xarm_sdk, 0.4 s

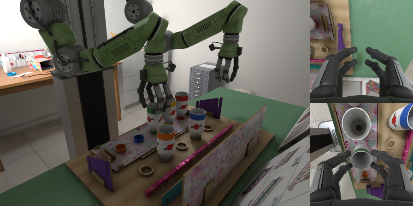R 387 -14 963, 0 0 -100, 99 -11 0, 47, tips 18 -32 146, 18 31 146, -18 31 146, -18 -31 146. L 466 339 999, 0 0 -100, 0 100 0, 19, tips 18 18 146, 18 -17 146, -18 -18 146, -18 17 146. Base. Camera 841 -478 1257, -64 66 -40, 72 70 -1
right.set_servo_cartesian([386.5, -14.1, 962.5, -180.0, -0.2, 83.9])
right.set_gripper_position(315)
right.move_thumb(18.4, -31.5, 146.0)
right.move_index(18.4, 31.2, 146.1)
right.move_middle(-18.4, 31.4, 146.4)
right.move_ring(-18.4, -31.2, 146.2)
left.set_servo_cartesian([466.1, 339.3, 998.7, -179.9, 0.1, 179.8])
left.set_gripper_position(130)
left.move_thumb(18.4, 17.9, 146.5)
left.move_index(18.4, -17.4, 146.3)
left.move_middle(-18.4, -17.6, 146.3)
left.move_ring(-18.4, 17.5, 146.3)
base.move(0.0, 0.0, 0.0)

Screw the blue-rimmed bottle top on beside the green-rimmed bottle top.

right.set_servo_cartesian([393.7, -9.0, 986.4, -180.0, -0.1, 92.3])
right.set_gripper_position(337)
right.move_thumb(18.4, -32.7, 146.0)
right.move_index(18.4, 32.9, 146.1)
right.move_middle(-18.4, 33.2, 146.4)
right.move_ring(-18.4, -32.9, 146.2)
left.set_servo_cartesian([466.2, 339.4, 998.7, -179.9, 0.1, 179.8])
left.set_gripper_position(131)
left.move_thumb(18.4, 18.1, 145.9)
left.move_index(18.4, -17.8, 146.4)
left.move_middle(-18.4, -17.9, 146.2)
left.move_ring(-18.4, 17.8, 146.4)
base.move(0.0, 0.1, 0.0)
